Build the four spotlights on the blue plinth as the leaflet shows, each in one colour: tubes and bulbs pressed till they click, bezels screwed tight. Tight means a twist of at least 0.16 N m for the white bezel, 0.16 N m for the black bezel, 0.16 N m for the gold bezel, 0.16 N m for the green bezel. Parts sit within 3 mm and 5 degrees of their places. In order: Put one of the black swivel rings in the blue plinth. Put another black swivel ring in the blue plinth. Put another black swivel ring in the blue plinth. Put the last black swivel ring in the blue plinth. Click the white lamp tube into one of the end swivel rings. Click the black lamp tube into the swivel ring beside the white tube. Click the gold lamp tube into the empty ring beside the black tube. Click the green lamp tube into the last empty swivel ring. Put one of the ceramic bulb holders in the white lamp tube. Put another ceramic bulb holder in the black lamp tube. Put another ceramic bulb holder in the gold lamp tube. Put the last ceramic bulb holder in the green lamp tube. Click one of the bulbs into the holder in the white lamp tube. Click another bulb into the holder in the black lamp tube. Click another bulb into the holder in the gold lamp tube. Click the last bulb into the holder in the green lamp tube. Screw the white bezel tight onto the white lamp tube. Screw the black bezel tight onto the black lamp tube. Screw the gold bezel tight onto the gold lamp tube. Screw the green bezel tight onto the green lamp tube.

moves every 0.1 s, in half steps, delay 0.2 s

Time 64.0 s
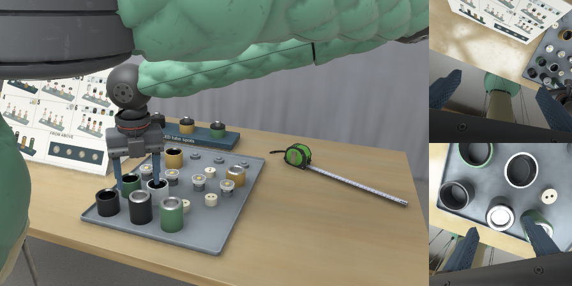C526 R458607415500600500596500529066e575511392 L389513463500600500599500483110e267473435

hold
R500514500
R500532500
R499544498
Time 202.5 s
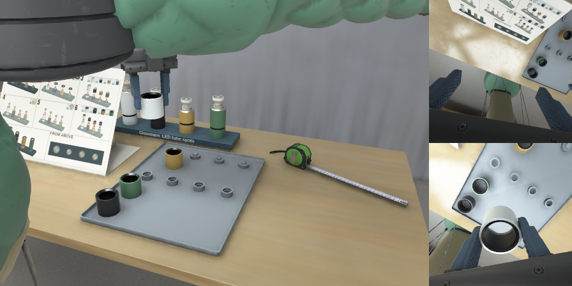C526 R464567438500600500588500548051e578499387 L389513462500600500599500483110e267474435

R458462616500412500500
R458480616502410499500
R458488616502410499500e424506576
R459496613503412501500e425502569
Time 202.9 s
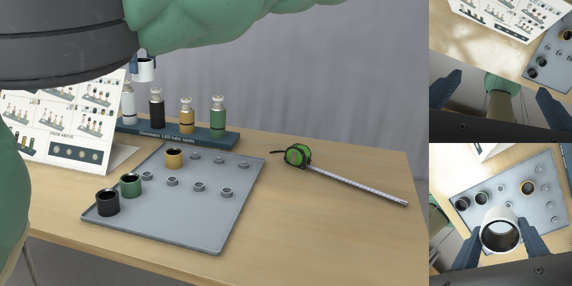C526 R456555462500600499545501589051e567493401 L389513463500600500599500483110e267474435

R460498615503412501500
R462500614503412501500
R461500617503410501500
R460502615504412500500e405514562
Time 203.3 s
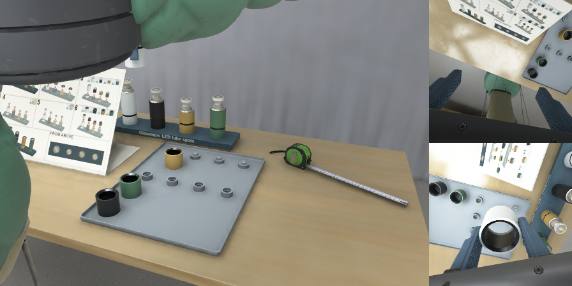C526 R447553488500600499479501598051e551493416 L388513463500600500599500483110e267474435

R462504610504414500500e400512560
R464510609503414501500e397522555
R464518609503416501500e386528555
R466532608504418498500e377534553
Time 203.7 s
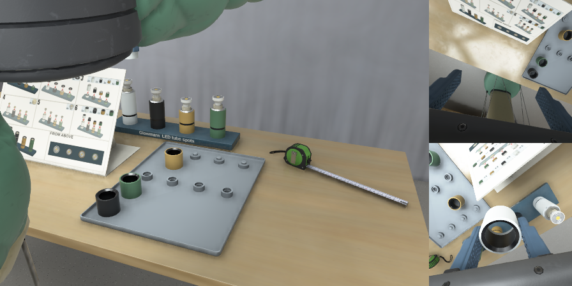C526 R437554514500600499422501563051e532495429 L388513463500600500599500483110e267473435

R465546606504418498500e368540548
R471568591504428500500e376550540
R478582570504444500500e385558532
R489578541502466499500e410558519
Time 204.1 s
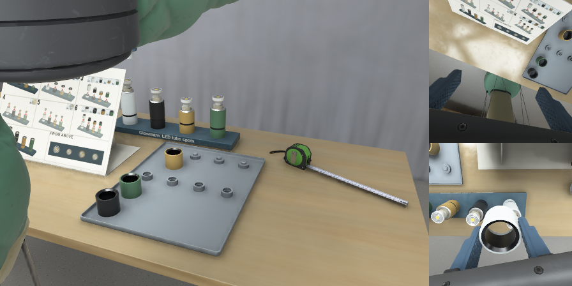C526 R429560538500600498400500504051e509500439 L388513463500600500599500483110e267473435

R499558513502486499500e445544508
R506536499
R505510496
hold
